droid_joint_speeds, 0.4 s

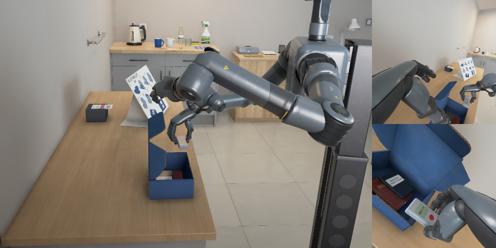R joints 29 30 -53 108 16 -70 44, 544 -8 922, 1 1 -100, 93 37 1, 33, tips 16 17 124, 25 66 125, 6 66 125, -14 65 121. L joints -7 74 29 103 131 -70 -4, 488 367 1209, -6 -73 -68, -91 32 -26, 87, tips 17 5 124, 28 -98 125, 6 -99 125, -17 -99 121. Torso joints 738. Base. Camera 284 1442 1519, 15 -93 -34, -99 -17 3

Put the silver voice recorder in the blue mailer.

[0.09, -0.44, -0.27, -0.12, -0.28, -0.23, 0.24, 0.81, 0.002, 0.006, 0.000, 0.000, -0.006, -0.002, 0.000, 0.000, 0.000, 0.000, 0.000, 0.000, 0.00, 0.00, 0.00, 0.00, 0.00, 0.00, 0.00, 0.10, 0.000, 0.000, 0.000, 0.000, 0.000, 0.000, 0.000, 0.000, 0.000, 0.000, 0.000, 0.000, 0.000, 0.000, 0.000, 0.000]
